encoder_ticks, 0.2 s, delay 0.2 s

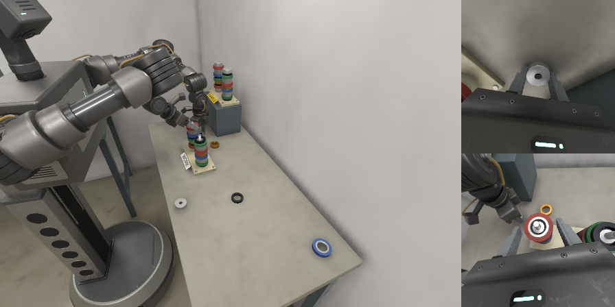R joints 111 -14 -107 109 -66 -33 5, 484 138 162, 62 34 -71, 49 -87 0, 71. L joints 98 33 -118 96 -65 4 114, 538 275 15, 0 -1 -100, 63 78 -1, 42. Torso joints 698. Base. Camera 457 -729 667, 19 76 -62, 97 -23 1
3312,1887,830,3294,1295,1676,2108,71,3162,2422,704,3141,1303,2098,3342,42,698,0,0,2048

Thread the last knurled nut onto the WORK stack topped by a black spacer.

3316,1992,862,3442,1322,1701,2025,68,3194,2423,724,3168,1270,2118,3374,33,698,0,0,2048
